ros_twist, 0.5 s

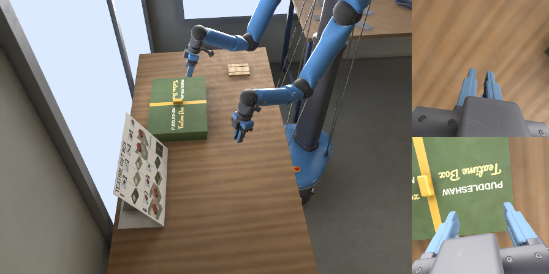R 565 -294 178, 26 -13 -96, -45 -89 -1, 74. L 604 216 142, 21 0 -98, 0 -100 0, 16. Base. Camera 1256 1113 1397, -32 -58 -75, -85 52 -4

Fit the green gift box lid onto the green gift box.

right_twist: {linear: {x: -0.179, y: -0.128, z: 0.039}, angular: {x: -0.09, y: -0.17, z: 0.05}}
right_gripper: {position: 0.092}
left_twist: {linear: {x: 0.000, y: 0.000, z: 0.000}, angular: {x: 0.00, y: 0.00, z: 0.00}}
left_gripper: {position: 0.016}
cmd_vel: {linear: {x: 0.000, y: 0.000}, angular: {z: 0.000}}
